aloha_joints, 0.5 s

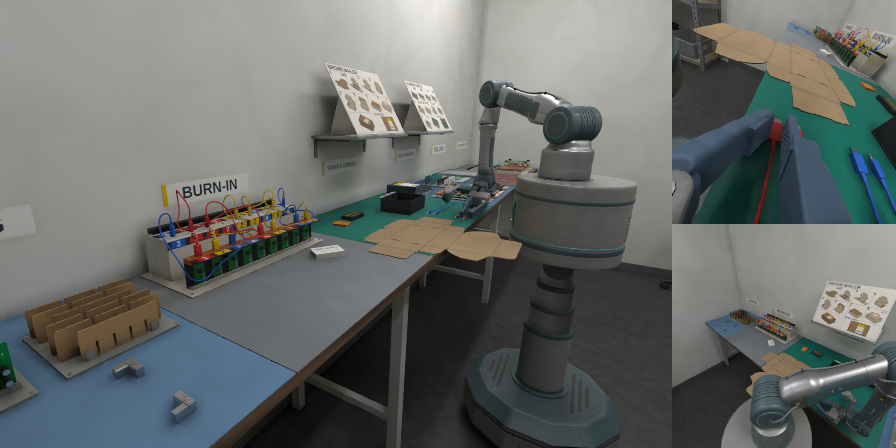R joints 41 67 117 55 65 -9, 356 -39 820, 7 92 -39, 100 -4 9, 14. Torso joints 244. Base. Camera -17 1451 1177, 54 -80 -27, -83 -56 0
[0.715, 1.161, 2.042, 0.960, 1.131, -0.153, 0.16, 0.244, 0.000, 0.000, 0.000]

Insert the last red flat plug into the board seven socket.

[0.674, 0.981, 2.107, 0.877, 1.128, -0.097, 0.00, 0.244, 0.000, 0.000, 0.000]
